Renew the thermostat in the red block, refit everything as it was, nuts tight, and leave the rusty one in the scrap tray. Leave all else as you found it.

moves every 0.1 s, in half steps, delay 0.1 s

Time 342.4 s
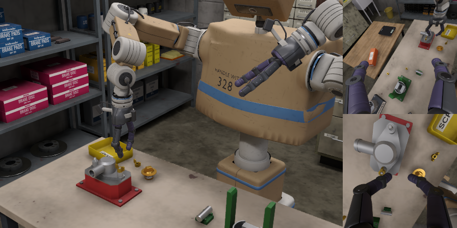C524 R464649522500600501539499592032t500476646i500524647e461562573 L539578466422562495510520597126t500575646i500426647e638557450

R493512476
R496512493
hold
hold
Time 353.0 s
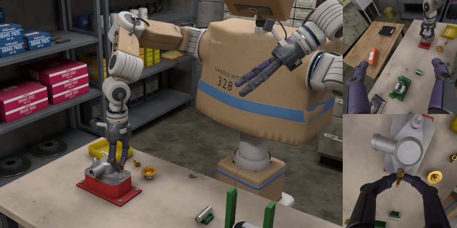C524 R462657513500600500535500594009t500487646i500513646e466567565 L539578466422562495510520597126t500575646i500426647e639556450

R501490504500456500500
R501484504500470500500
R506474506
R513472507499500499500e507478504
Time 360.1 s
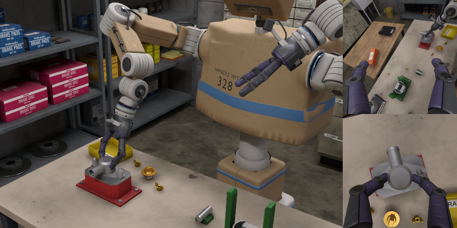C524 R452658521466591475440500580043t500470645i500530646e457563579 L539578466422562495510520597126t500575646i500426647e639557450

R500468503
R501450504
R500434506
R490440510
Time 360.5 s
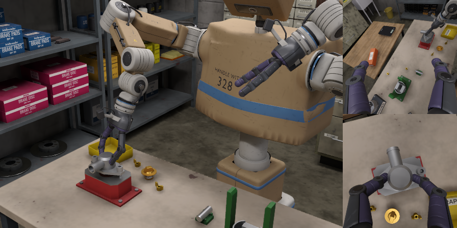C524 R452653521466591475440501580043t500470645i500530646e458560581 L539578466422562495510520597126t500575646i500426647e639557450

R473456518
R448478530
R426498542
R410518554500498500500e465538566
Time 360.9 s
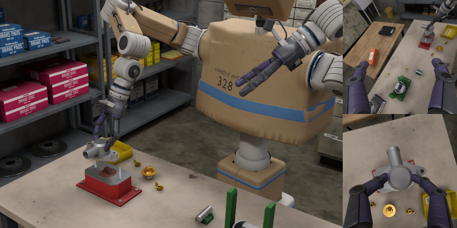C524 R446644524466591475441500580043t500470645i500530646e457556588 L540578466422562495510520597126t500575646i500426647e639557450

R404534557e465552566
R402550558e466568562
R408560555e473568550
R424568548e482560535
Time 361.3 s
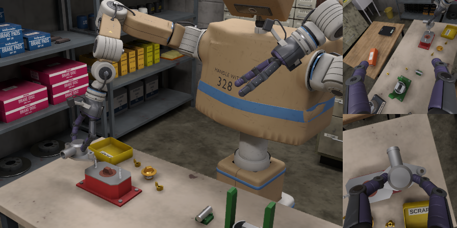C524 R426651534467591474440501580043t500470645i500530646e449565602 L539578467422562495510520597126t500575646i500426647e639557450

R438572537e486564523
R462566524
R480556514
R494540506
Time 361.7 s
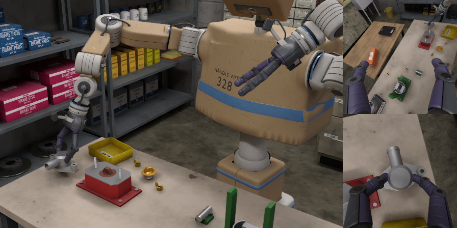C524 R412666542467591475440500580043t500470645i500530646e446578607 L539578467422562495510520597126t500575646i500426647e639557450

R503524500
R504508499
hold
R503496500
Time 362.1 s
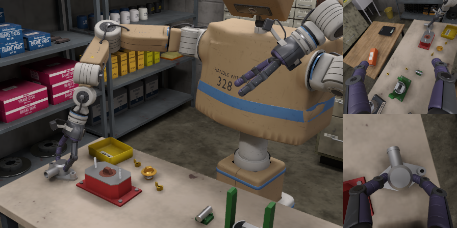C524 R411673542467591475440500580043t500470645i500530646e445582607 L539578467422562495510520597126t500575646i500426647e638557450

hold
hold
hold
R503496500
R504496499
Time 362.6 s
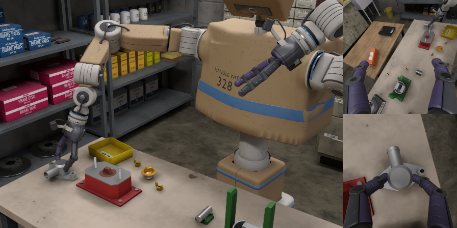C524 R411673542467591474440500580043t500470645i500530646e445582607 L539578467422562495510520597126t500575646i500426647e638557450

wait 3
R501496501t500517495i500474492
Rt500501500i500499500
Rt500498500i500502500
Rt500496500i500504500
